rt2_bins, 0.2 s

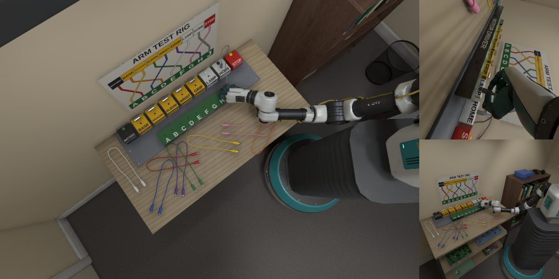R 625 -379 70, 38 -81 -45, 92 39 8, 1, tips 18 34 107, 19 56 108, 6 45 63, -10 43 56, -22 42 51. Base. Camera 722 71 1096, -2 -19 -98, -100 3 1

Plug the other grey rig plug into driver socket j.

0 128 128 124 128 128 128 255 128 128 128 128 128 128 128 128 128 128 128 128 128 128 128 128 128 128
